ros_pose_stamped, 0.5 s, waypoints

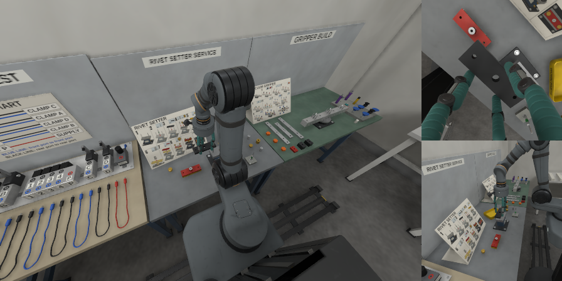R 462 -23 216, 1 -1 -100, 100 1 1, 60. Camera 12 138 823, 60 -26 -75, -40 -92 0
pose: {position: {x: 0.4618, y: -0.0229, z: 0.2161}, orientation: {x: 0.704, y: 0.710, z: 0.000, w: 0.005}}
gripper: {position: 0.0598}

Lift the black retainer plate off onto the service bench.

pose: {position: {x: 0.4306, y: 0.1612, z: 0.1955}, orientation: {x: 0.704, y: 0.710, z: 0.002, w: 0.003}}
gripper: {position: 0.0497}
